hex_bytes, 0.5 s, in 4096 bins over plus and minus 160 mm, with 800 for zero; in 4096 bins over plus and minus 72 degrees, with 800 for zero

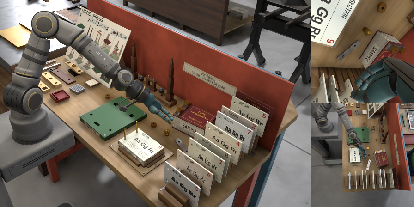R 65 727 871, 68 25 -69, 42 64 65, 9, tips 13 28 105, 18 51 106, 3 50 105. Base. Camera 1765, 2 60 80, 100 -3 0

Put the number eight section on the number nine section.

7E6883A067CD7A6A44E28800800800800800800800800800800800800
